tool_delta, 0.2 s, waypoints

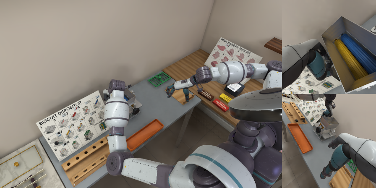R 296 967 891, 0 100 0, -94 0 33, 112, tips 21 -9 153, 33 121 156, 9 125 155. L -179 1055 884, -3 98 -20, 65 -13 -75, 6, tips 24 -38 134, 27 -73 135, 9 -55 83. Base. Camera 2052, 3 73 68, 100 -4 0

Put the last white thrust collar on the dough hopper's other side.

R500500500500500500501t500500499i501506498m500500500 L500500500500500500494t501497499i500502499m500500500 B500500500
